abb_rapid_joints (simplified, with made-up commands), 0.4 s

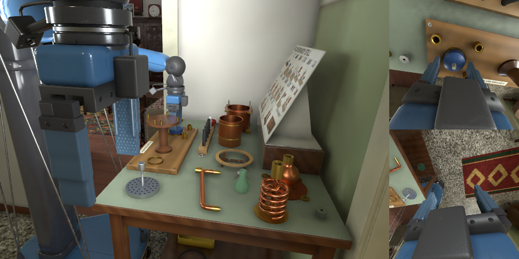R joints 39 27 80 0 -108 -39, 478 -541 1042, 0 0 -100, 0 -100 0, 94. L joints -10 -8 90 0 -81 10, 368 166 836, 0 0 -100, 0 -100 0, 66. Torso joints 845. Base. Camera 613 -764 1176, -17 92 -35, 98 19 2
T_ROB_R: MoveAbsJ [39.3,27.5,80.3,0.0,-107.8,-39.3], v10, fine, tool0;
T_ROB_R: g_MoveTo 94.0;
T_ROB_L: MoveAbsJ [-9.8,-8.5,89.7,-0.1,-81.2,9.8], v10, fine, tool0;
T_ROB_L: g_MoveTo 66.3;
Set_torso [845.0];
Set_base [0.0,0.0,0.0];

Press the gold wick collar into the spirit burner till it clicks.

T_ROB_R: MoveAbsJ [39.3,27.4,80.3,0.0,-107.8,-39.3], v10, fine, tool0;
T_ROB_L: MoveAbsJ [1.7,-11.5,99.0,0.0,-87.5,-1.7], v200, fine, tool0;
T_ROB_L: g_MoveTo 61.3;
Set_base [0.1,0.0,0.0];
